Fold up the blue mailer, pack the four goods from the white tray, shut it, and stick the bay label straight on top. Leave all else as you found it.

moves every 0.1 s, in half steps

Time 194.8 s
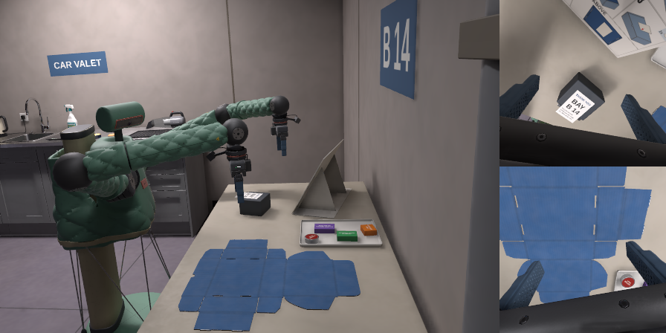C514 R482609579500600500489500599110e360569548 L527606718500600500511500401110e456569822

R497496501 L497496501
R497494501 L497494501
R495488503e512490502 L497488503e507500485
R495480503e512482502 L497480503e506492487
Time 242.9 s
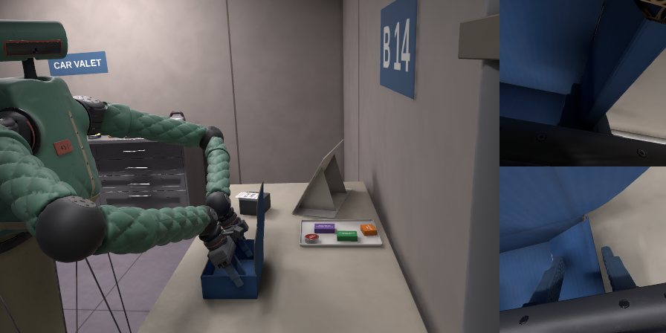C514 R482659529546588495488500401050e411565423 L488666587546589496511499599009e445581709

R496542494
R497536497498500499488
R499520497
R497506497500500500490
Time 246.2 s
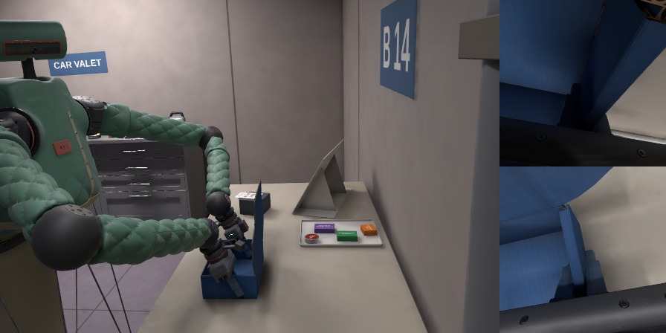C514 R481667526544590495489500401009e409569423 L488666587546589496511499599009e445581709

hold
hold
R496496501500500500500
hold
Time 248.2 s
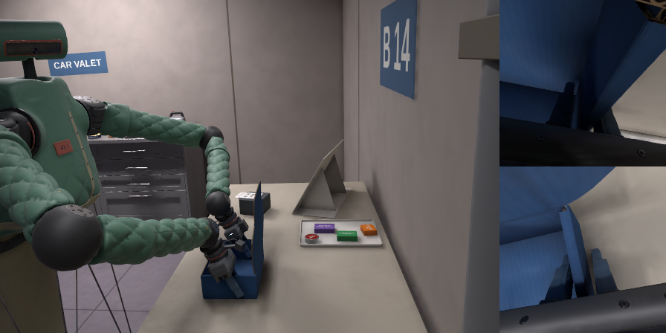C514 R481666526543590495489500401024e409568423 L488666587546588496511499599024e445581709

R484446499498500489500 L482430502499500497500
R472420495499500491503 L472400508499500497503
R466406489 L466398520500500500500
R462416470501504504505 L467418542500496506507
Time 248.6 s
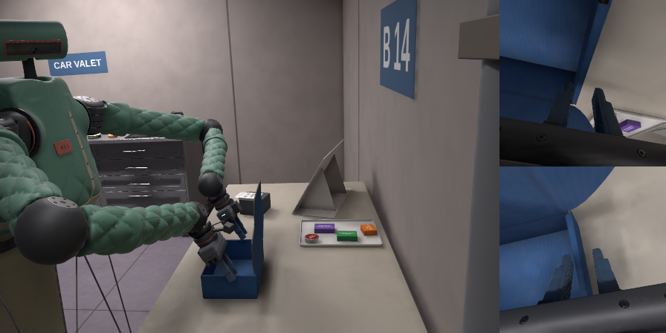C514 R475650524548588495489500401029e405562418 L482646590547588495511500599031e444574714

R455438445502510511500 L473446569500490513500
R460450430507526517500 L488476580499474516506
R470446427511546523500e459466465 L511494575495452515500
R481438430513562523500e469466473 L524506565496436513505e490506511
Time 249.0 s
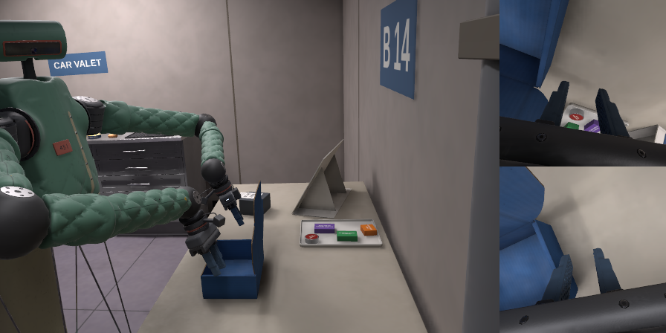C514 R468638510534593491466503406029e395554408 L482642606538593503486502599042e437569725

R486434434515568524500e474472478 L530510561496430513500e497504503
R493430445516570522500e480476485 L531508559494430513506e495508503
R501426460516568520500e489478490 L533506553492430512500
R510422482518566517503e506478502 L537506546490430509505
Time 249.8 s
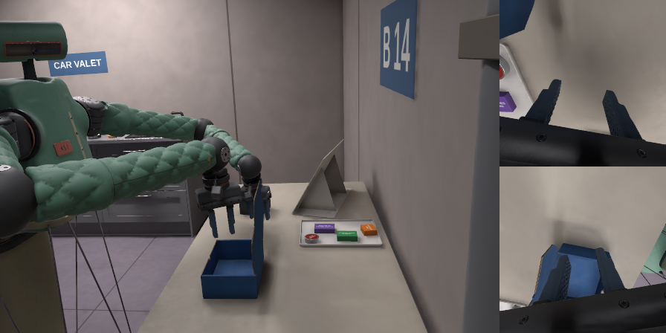C514 R475607505504600501404504474034e392544406 L499646622511598515408505539062e435574726

R551410549521556507500 L556506502485432501500e516518472
R552414551519552506504 L560506497485430501504
R546434551515540505500 L561504493485432501500
R542458556510526501500e557496544 L562504491485432499503
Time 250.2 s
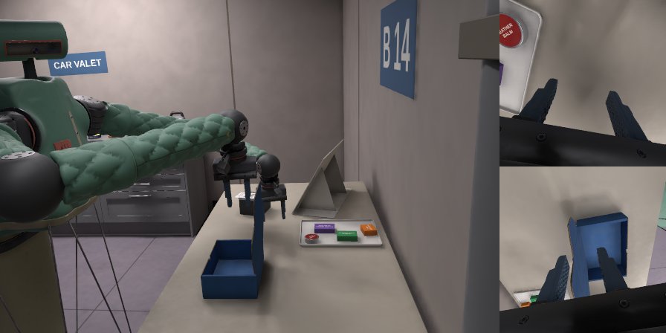C514 R486591515502599512400501508038e401540412 L513648622504600507401504488069e437578722

R541476560504512499500e561496550 L565504488485432499500
R528492548502504501500e552500545 L570506488486432497500
R513498523 L572506486485430495500
L575504485486430491500
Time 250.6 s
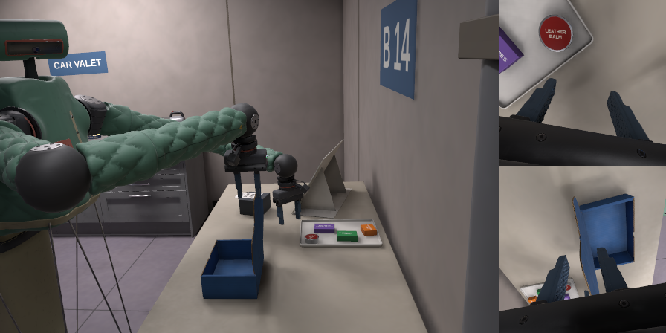C514 R492590523502599514401500512038e409539418 L528650619504600498419502441069e440582715

L573504483489432490500
L573504483491432489503
L575504483491432489500e527520444
L559502488492446491500
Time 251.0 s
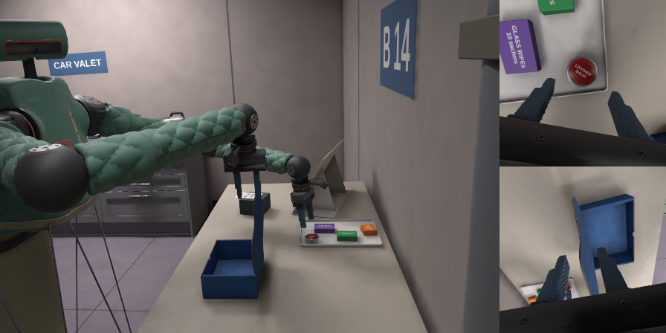C514 R492590523502599514401500511038e409539418 L544652616512599495458501409072e444587707

L527500494496474494500
L504498499
hold
hold
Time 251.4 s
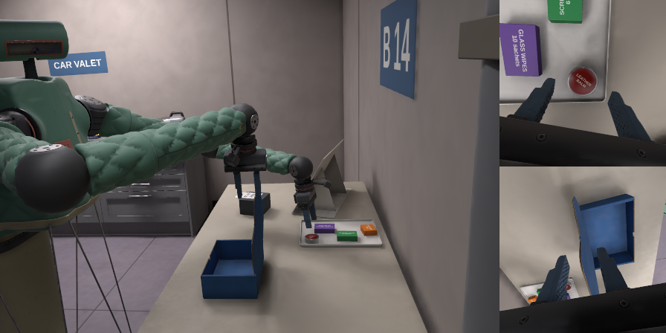C514 R492590523502599514401500511038e409539418 L546652616514599495464500407072e445588705

hold
hold
hold
hold
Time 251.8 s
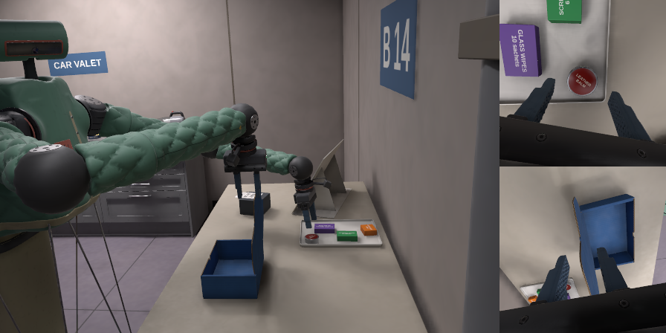C514 R492590523502599514401500511038e409539418 L546652615514599495464500407072e445588705

L498526499
R496496501 L496556499501500503496
L496570501
L498558499
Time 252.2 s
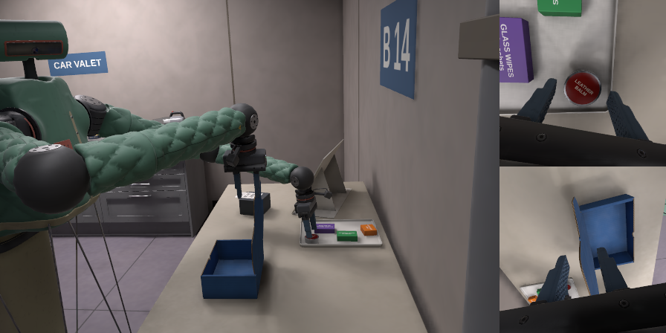C514 R491590523502599514401500511038e409539418 L546663616513599496464501407068e444592702

L497538501
hold
hold
L498494499500500500496
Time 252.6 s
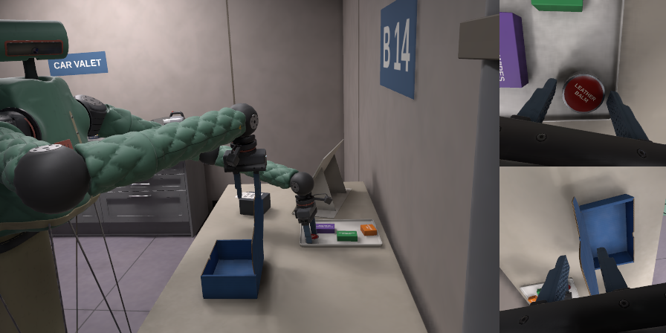C514 R491590523502599514401500511038e409539418 L546667615513599495464500407064e444594702

L498496499
L498496499500500500496
hold
L497496501500500500496
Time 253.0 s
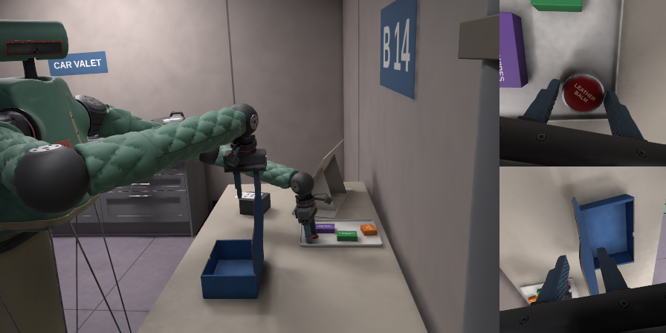C514 R492590523502599514401500511038e409539418 L546667615513599495464500407056e444594701

hold
L498496499500500500496
hold
L498498499498500499496
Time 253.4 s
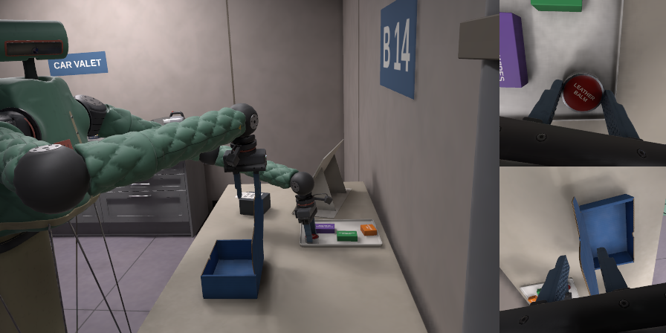C514 R491590523502599514401500511038e409539418 L546667615513599495464500407053e444594701

hold
hold
hold
hold
L496460501e513484494
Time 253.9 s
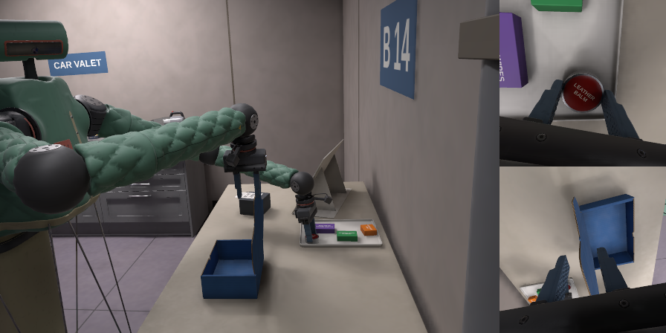C514 R491590523502599514401500511038e409539418 L546667615513599495464500407053e444594702

L487428502
L459428509500498500500
L425456517500496500500
L403470520500494500500
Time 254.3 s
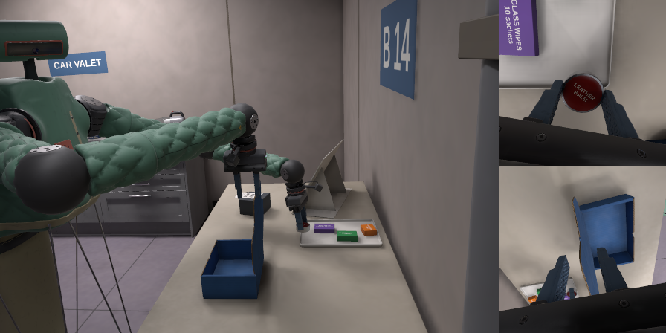C514 R491590523502599514401500511038e409539418 L536654618514599495465500406053e441589710

L394474521500494500500e463494555
L389476515499494502500
L391476505499494502500
L387478491499492502500
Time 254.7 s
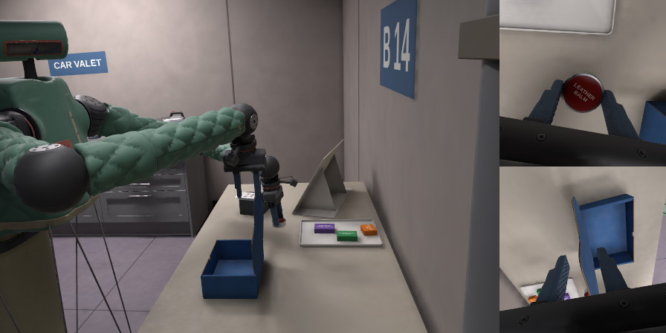C514 R491590523502599514401500511038e409539418 L513650620514599496470500405053e431588724

L389478478502492501500
L398478459502492501500e495506503
L407478439499492502500
L426478420499494502500
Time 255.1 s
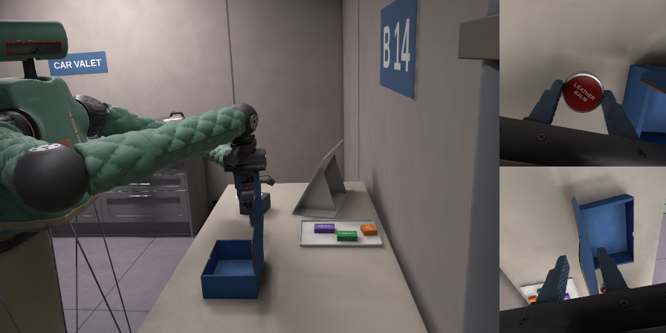C514 R491590523502599514401500511038e409539418 L492646611514599497476500403053e428588727

L440482408500494500500
L450484399500492500500
L455488394500492500500e550532415
L464490393500494500500e550528407
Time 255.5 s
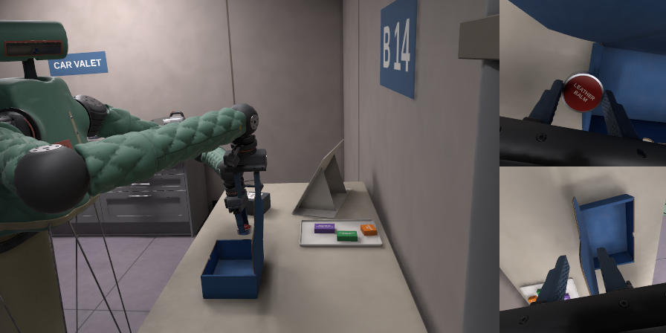C514 R492590523502599514401500511038e409540418 L483643589514599498481501402053e436595713

L470492389500494500500e548530400
L478496391500494500500e545530397
L482498391498494499500e542528394
L483496389498494499500
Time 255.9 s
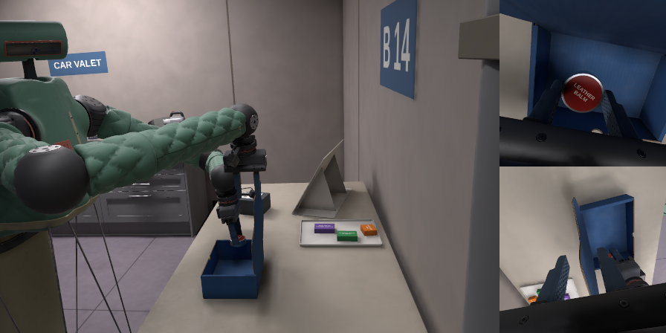C514 R491590523502599514401500511038e409540418 L478643566514599498485500401053e445600693

L485500394500494500500
L495508408500496500500
L512518428498496499500
L533534452
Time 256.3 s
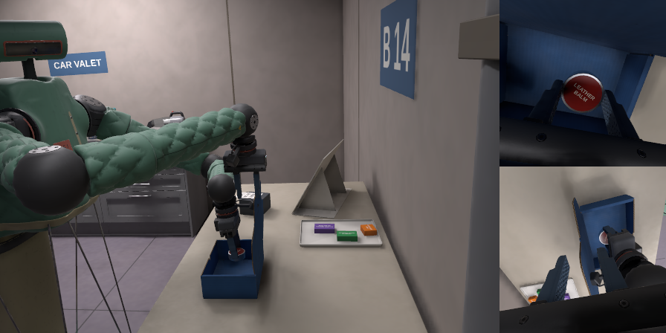C514 R491590523502599514401500511038e409539418 L478645548514599499489500401053e450605673

L547552474e505510460
L535570491
L515578499
L501572503
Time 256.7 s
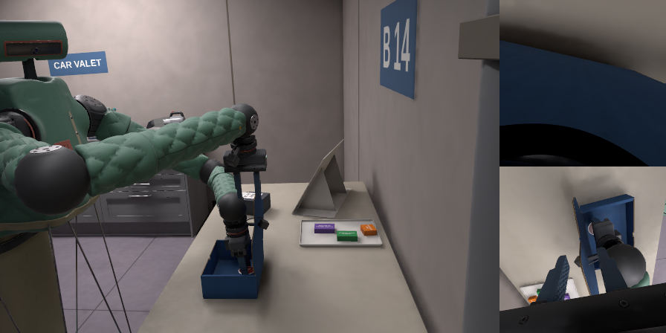C514 R492590523502599514401500511038e409539418 L485659544514599498489500401053e449609668

L499556504500500500515
L499528502
hold
hold
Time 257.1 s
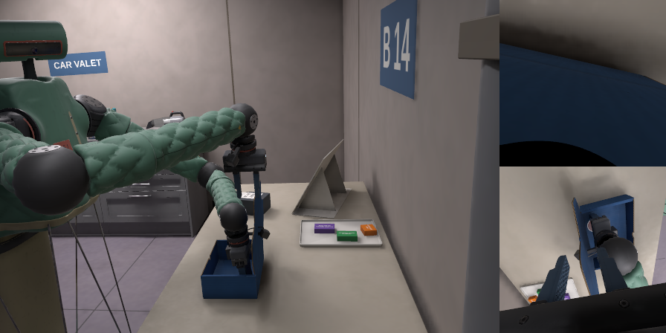C514 R491590523502599514401500511038e409539418 L485667544514599499489500401068e447612668

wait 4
L497496503
hold
L499496504
hold
